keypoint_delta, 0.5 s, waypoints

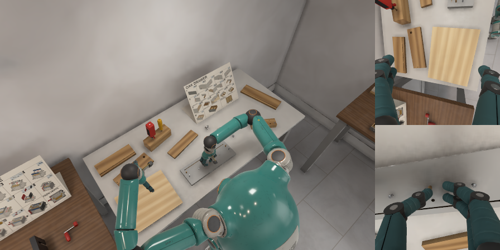R 109 1354 722, 1 100 2, -86 2 -50, 16, tips 0 -17 145, 12 16 147, -12 16 146. L -231 1068 492, 1 93 36, 60 28 -75, 126, tips 0 80 143, 12 -79 144, -12 -79 144. Base. Camera 1403, -1 80 60, 100 2 0

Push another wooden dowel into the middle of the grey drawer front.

R506479506502500498494499495t500496503i500500500m500500500 L499500501t500501500i500500500m500500500 B500500500
